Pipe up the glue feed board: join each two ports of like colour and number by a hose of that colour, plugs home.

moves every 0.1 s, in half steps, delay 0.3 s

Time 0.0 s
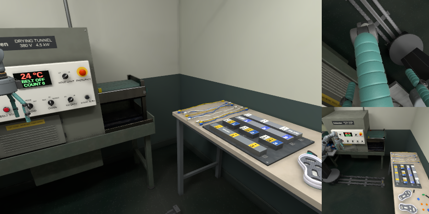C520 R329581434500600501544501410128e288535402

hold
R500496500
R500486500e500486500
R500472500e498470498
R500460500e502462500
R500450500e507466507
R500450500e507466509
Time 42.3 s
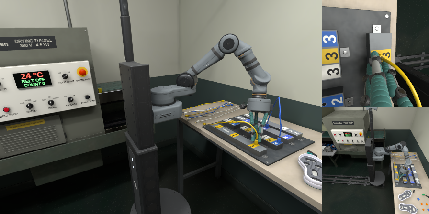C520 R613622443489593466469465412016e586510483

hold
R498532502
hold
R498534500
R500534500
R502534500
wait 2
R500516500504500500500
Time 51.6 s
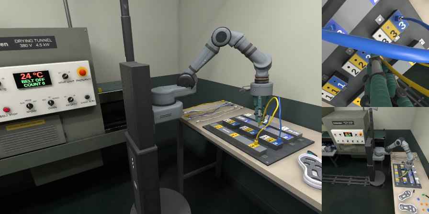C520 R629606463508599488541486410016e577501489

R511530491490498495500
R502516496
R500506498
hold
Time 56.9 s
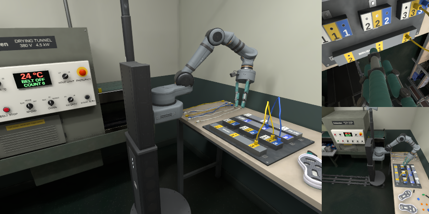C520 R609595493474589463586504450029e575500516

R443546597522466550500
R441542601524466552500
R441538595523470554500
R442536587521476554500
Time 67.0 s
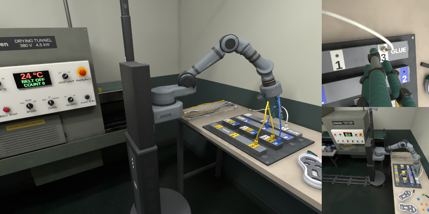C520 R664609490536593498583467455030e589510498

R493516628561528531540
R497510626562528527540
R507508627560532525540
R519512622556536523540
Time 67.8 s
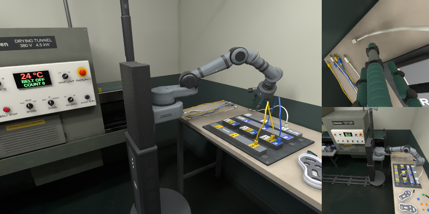C520 R663613542511578561550549429055e602526498

R505520516515508507500
R501512506
R500506502502502500500
R500502500
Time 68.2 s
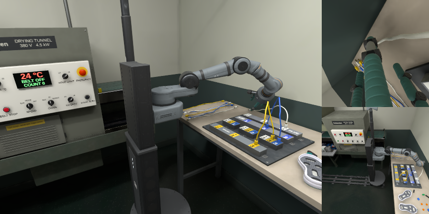C520 R667618554512565575531570435077e607538499

hold
R500500502500500500460
R501506512498498500460
R504512522496496500460
R504516528496496500460
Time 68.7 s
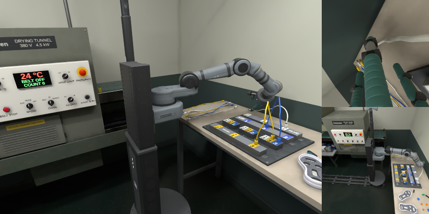C520 R666619554512563577530571436077e607540498

R506516529496496500466
R504516528498496500500
R504516528498496500500
R504518528496496500500
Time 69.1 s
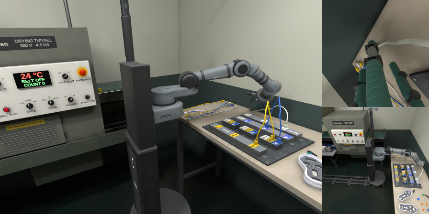C520 R667621558511565576531570436057e608543501

R505516531
R505516531498498498500
R504518528498496498500
R504522522
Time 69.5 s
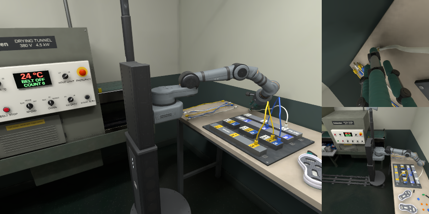C520 R667624564508566574534568435031e609549505

R503524514
R502518504
hold
R502502500
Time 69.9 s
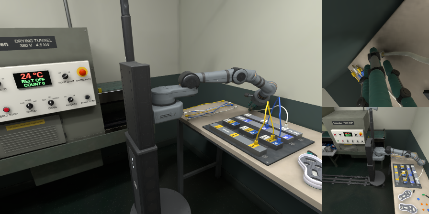C520 R668628570507567574536567435031e609556509

hold
hold
R500504500500500500491
R500506498500500500487
hold
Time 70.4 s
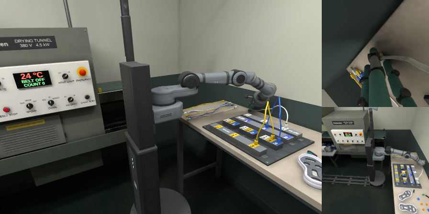C520 R668630571507567574535567435031e609558509

hold
hold
R500500500500500500480
R500500500
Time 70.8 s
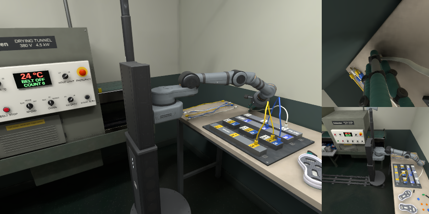C520 R668631571507567574535567435020e609558509

R500496500
R500492500
R500486500
R500476500
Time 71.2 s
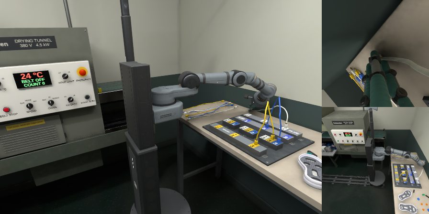C520 R668631571507567574535567435019e609558509

R500468500
R498478502
hold
hold
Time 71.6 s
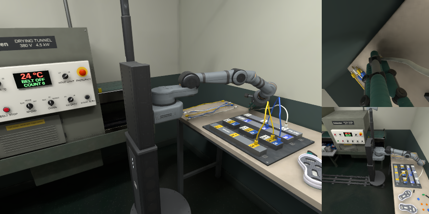C520 R668628571507567574535567435017e609555509

hold
hold
R499486494498500500500
R497470488496502502500
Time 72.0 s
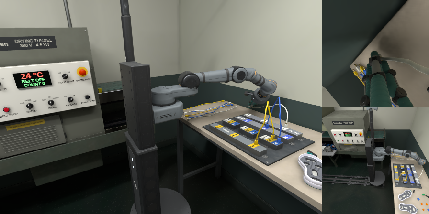C520 R668625571507567574535567435017e609553509

R490448473490502503500
R480434452479502506500
R465442421467502511500
R449462395459504514500
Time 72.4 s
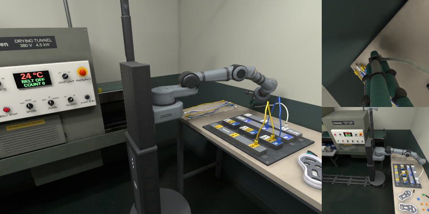C520 R668622570507568573535567434017e609549509

R438488380452504516500
R432508378450506518500
R431514375446508517500
R429510375442510515500
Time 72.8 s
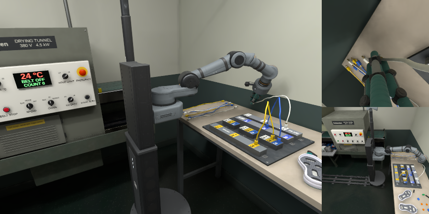C520 R661611554505582556529553420017e603529507

R429502373441512511500
R431494373441512505500
R443486371444508501500
R457480368448504497500e463472513
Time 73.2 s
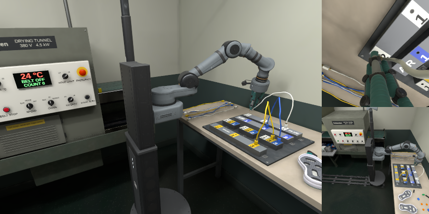C520 R647613528498597522519522404017e595516507

R472474365456500494500
R484470364462496493500
R494476365465492491500
R499490369467492491500
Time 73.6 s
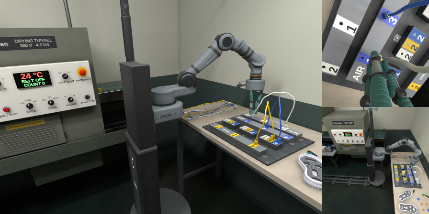C520 R636610500499599484513484402017e586507510

R501514396470494493500
R502534428476496496500
R503538460484498497500
R504528482490498497500
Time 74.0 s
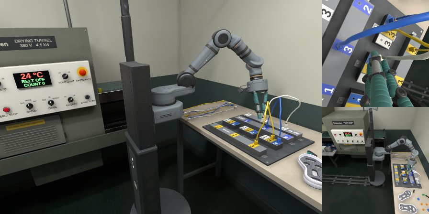C520 R634605472507591460515459410017e581503505

R503514494
R500506498
hold
hold
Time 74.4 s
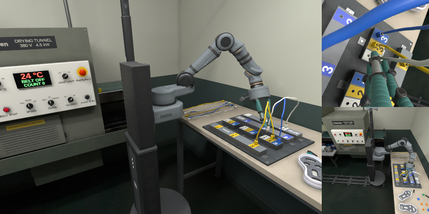C520 R634612461510586449515448416017e585507504

hold
R500512500502502496500
R500524500505502490500
R498524500
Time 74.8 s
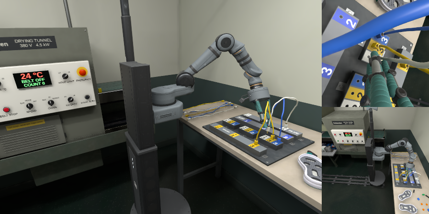C520 R634613461511585449516448416017e585508504

R498518502
R500520502
R502522500
R500514500
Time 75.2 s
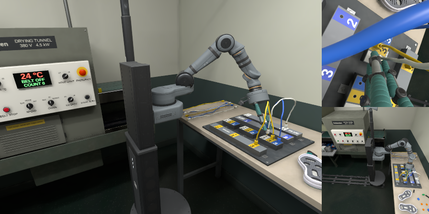C520 R634616461514586451513449415017e585509503

hold
hold
hold
R500520500504498500500
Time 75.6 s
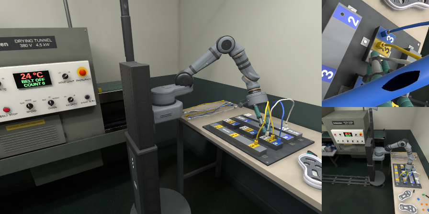C520 R634619461514585450512448415017e587511504

R500532498
R500538500504500502500
R500544500
R500544500
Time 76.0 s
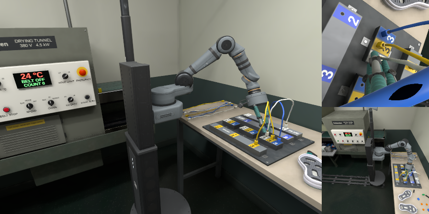C520 R634620461515586450512449415017e587511503

hold
hold
R498536498
hold
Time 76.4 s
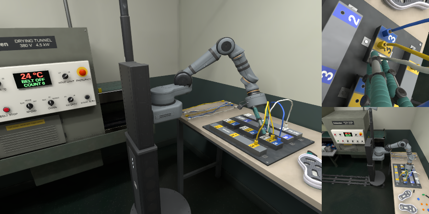C520 R634621461515585449512447416017e588513504

R500536498
R502536498
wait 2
R500518498504500502500
R500502500502500500500
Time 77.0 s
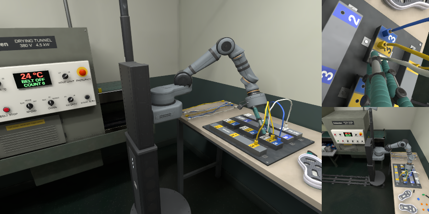C520 R634621461515585449512447416016e588513504

R500498500500502500500
hold
R500498500500500500500
hold
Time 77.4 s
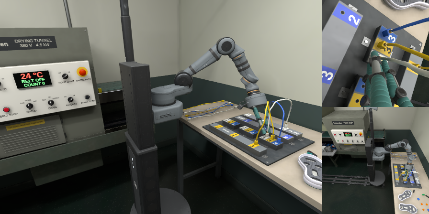C520 R634621461515585449512447416016e587512504

hold
hold
R500498500500500500510
R498498500500500500507
hold
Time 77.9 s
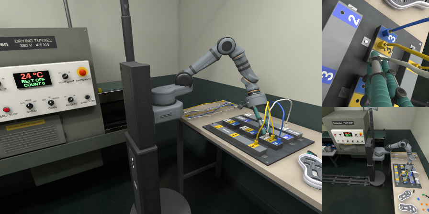C520 R634621461514585449512447416016e587512504

hold
R500498502
R499490508500498502500
R497476516500496504500
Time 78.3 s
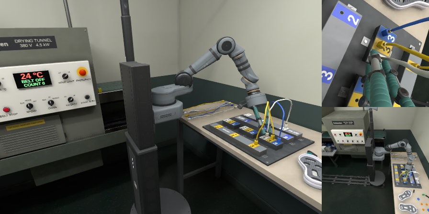C520 R634621461514585449512447416024e587512504

R494456526499496508500
R491436537499494512506
R490416549499492516500
R489406559500488518500
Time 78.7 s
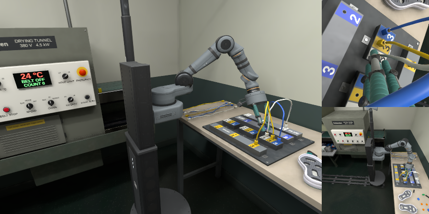C520 R633617463513585449514447416024e586510505

R484406569502486524500
R475424578503482532500
R458460591506474545500
R443492597509468553500
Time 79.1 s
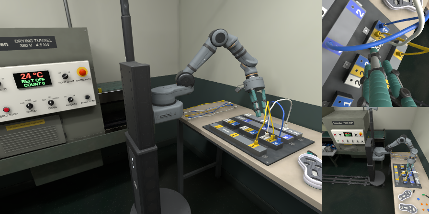C520 R631599475508586450526449418029e578502511

R437516597513466557500
R434528593515466558500
R432534592517466558500
R432536594519466556500
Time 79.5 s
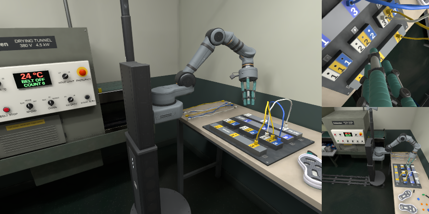C520 R621591494489588454557467424029e576500517

R434538593521466554500
R434540595524466552500
R436540593524466550500
R435542595524464550500
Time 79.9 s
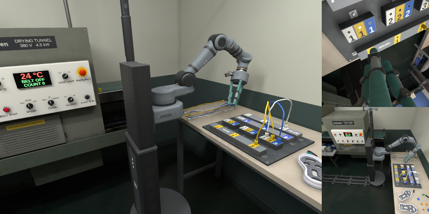C520 R606598514464583458581505441029e583507526

R434542595526464550500
R430538594526468550500
R422532592528470553500
R417530581528474553500
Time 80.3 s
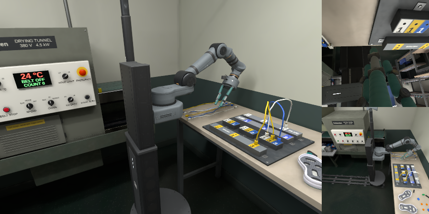C520 R592607534445572458583545468029e588520539

R412534567528478551500
R416542547524484546500
R434550522519490536500
R457552504516494523500
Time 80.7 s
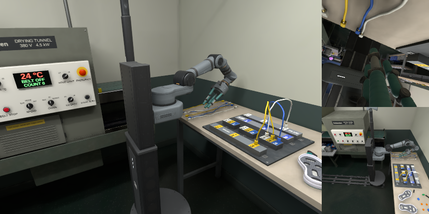C520 R574614552429556457563578496029e589537553

R476540496511498513500
R488524495506500505500
hold
hold
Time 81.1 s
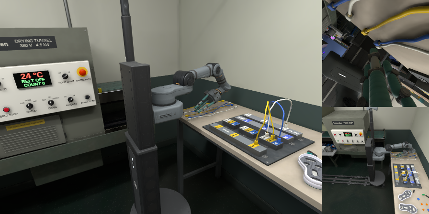C520 R561625556420542457542590511029e587552560

R500500500
hold
hold
R488506497500498500497
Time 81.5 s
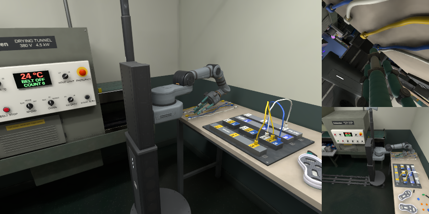C520 R560626556420542458541590513029e587554560

R474512494
R468514493
R472514494
R480518494
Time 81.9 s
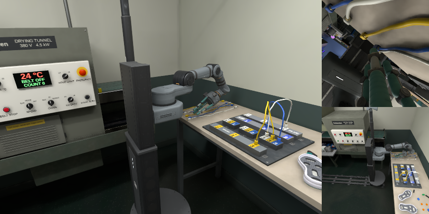C520 R558627555420542457541590513028e587554560

R488520495
R491512489
R491502483
R485500483500500500497
